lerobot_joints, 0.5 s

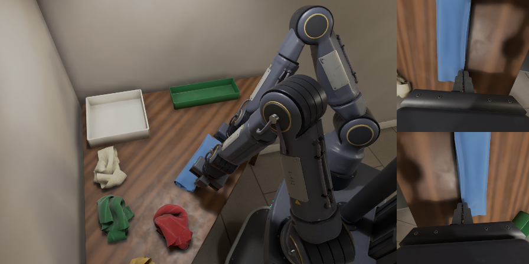R joints -15 45 12 121 -89 34 13, 424 -56 28, 34 0 -94, 94 0 34, 2. L joints -43 46 -31 125 -63 4 -8, 424 104 26, 34 0 -94, -94 0 -34, 2. Torso joints 460. Base. Camera 223 521 889, 28 -55 -78, -86 -50 4
{"right_j1.pos": -14.6, "right_j2.pos": 45.4, "right_j3.pos": 12.1, "right_j4.pos": 121.0, "right_j5.pos": -88.5, "right_j6.pos": 33.8, "right_j7.pos": 13.0, "right_grip.pos": 2, "left_j1.pos": -43.1, "left_j2.pos": 46.0, "left_j3.pos": -31.1, "left_j4.pos": 124.6, "left_j5.pos": -63.2, "left_j6.pos": 4.0, "left_j7.pos": -8.1, "left_grip.pos": 2, "t1.pos": 459.8, "forward.pos": 0.0, "left.pos": 0.0, "turn_left.pos": 0.0}

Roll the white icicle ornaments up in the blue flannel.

{"right_j1.pos": -14.7, "right_j2.pos": 45.9, "right_j3.pos": 11.8, "right_j4.pos": 121.2, "right_j5.pos": -89.7, "right_j6.pos": 33.7, "right_j7.pos": 14.2, "right_grip.pos": 4, "left_j1.pos": -44.3, "left_j2.pos": 47.0, "left_j3.pos": -32.6, "left_j4.pos": 124.9, "left_j5.pos": -63.2, "left_j6.pos": 2.6, "left_j7.pos": -7.5, "left_grip.pos": 4, "t1.pos": 459.8, "forward.pos": 0.1, "left.pos": 0.2, "turn_left.pos": 0.0}
